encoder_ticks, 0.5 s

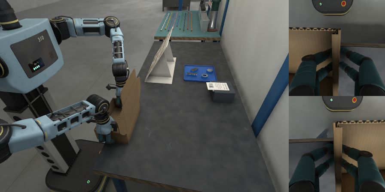R joints 69 41 -94 104 72 -72 -24, 425 -121 824, 0 9 -100, 1 100 9, 6, tips 19 -14 130, 19 9 127, -19 9 127, -19 -13 129. L joints 86 36 -115 104 81 -60 -19, 423 106 827, 0 -9 -100, 0 100 -9, 6, tips 19 13 129, 19 -9 128, -19 -9 128, -19 13 129. Torso joints 722. Base. Camera 719 -545 1435, -20 76 -62, 97 21 -6
2829,2517,974,3228,2864,1230,1772,6,19,-14,130,19,9,127,-19,9,127,-19,-13,129,3026,2453,744,3230,2970,1365,1831,6,19,13,129,19,-9,128,-19,-9,128,-19,13,129,722,0,0,2048

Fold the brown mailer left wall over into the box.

2826,2512,972,3219,2864,1232,1768,0,19,-12,128,19,4,125,-19,5,126,-19,-8,127,3023,2455,744,3225,2973,1367,1823,0,19,11,128,19,-3,126,-19,-3,126,-19,6,126,722,29,56,1993
